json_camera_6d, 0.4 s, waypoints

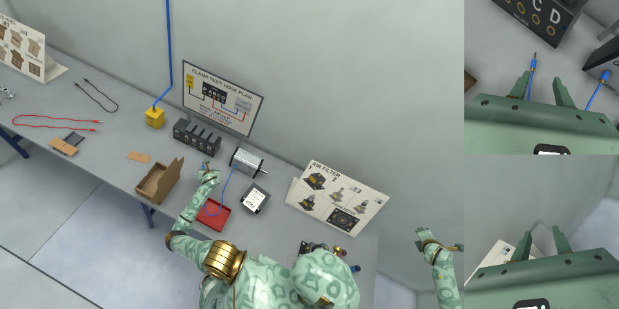R 836 352 1022, 47 -8 88, 42 90 -14, 42. L -133 88 1282, -15 -18 97, 98 7 17, 47. Base. Camera 2064, 17 -54 -83
{"right": {"position": [0.836, 0.352, 1.022], "rotation": [0.780, -0.429, -0.456, 0.415, 0.899, -0.137], "gripper": 0.042}, "left": {"position": [-0.133, 0.088, 1.282], "rotation": [0.096, -0.982, -0.163, 0.983, 0.068, 0.169], "gripper": 0.047}, "base": [0.000, 0.000, 0.000]}

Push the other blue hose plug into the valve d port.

{"right": {"position": [0.836, 0.352, 1.022], "rotation": [0.780, -0.429, -0.456, 0.415, 0.899, -0.138], "gripper": 0.042}, "left": {"position": [-0.147, 0.094, 1.284], "rotation": [0.064, -0.984, -0.167, 0.979, 0.029, 0.204], "gripper": 0.047}, "base": [0.000, 0.000, -0.001]}
